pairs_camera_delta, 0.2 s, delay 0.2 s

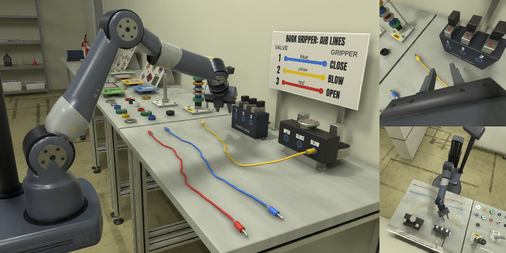R 131 -67 1215, 21 49 84, 95 10 -29, 36. Base. Camera 411, 0 -95 -30

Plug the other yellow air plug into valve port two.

position x=-53 y=-1 z=+88 rotation rx=+0.2 ry=-11.5 rz=-3.4 | base forward=+0 left=+0 turn_left=+0.0
